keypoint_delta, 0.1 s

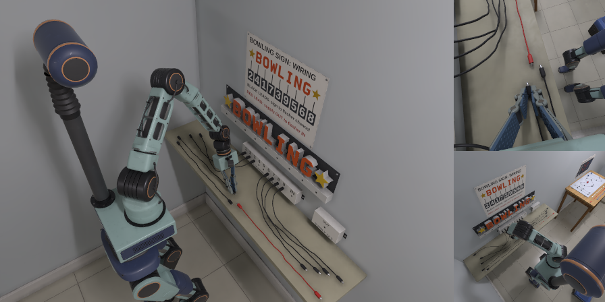R 32 1175 1005, 21 93 -29, -82 0 -57, 11. Base. Camera 1205, 0 68 73, 100 -1 0

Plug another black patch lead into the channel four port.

R498479499498500502518500510
